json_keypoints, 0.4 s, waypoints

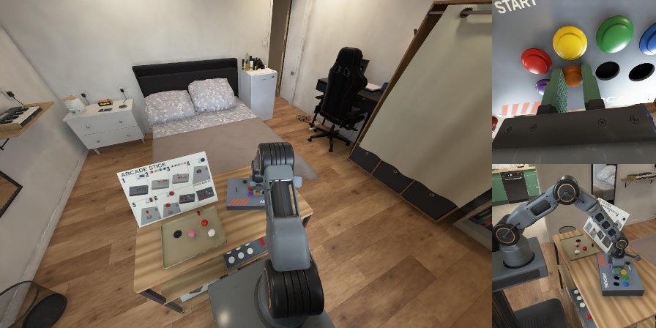R 532 -166 68, -1 0 -100, -38 -93 0, 23. Base. Camera 14 134 818, 68 -30 -67, -40 -92 0
{"arm": {"points": [532.7, -165.9, 187.9, 539.9, -146.0, 67.8, 523.8, -185.6, 67.9]}, "base": [0.0, 0.0, 0.000]}

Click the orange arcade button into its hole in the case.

{"arm": {"points": [534.0, -166.5, 189.8, 543.7, -139.4, 69.8, 521.9, -193.0, 69.9]}, "base": [0.2, 0.0, -0.001]}
